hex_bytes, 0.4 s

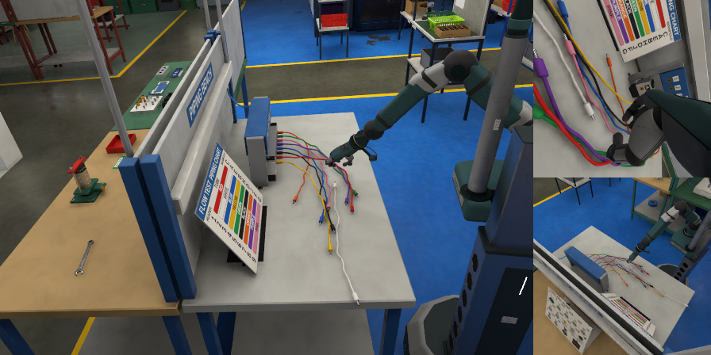R 222 886 1371, 0 91 42, -100 0 -1, 15, tips 17 26 106, 17 68 108, 6 43 74. Base. Camera 964, -5 55 83, 100 9 0

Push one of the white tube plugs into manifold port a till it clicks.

88B846987800800800D78800800800800800800800800800800800800
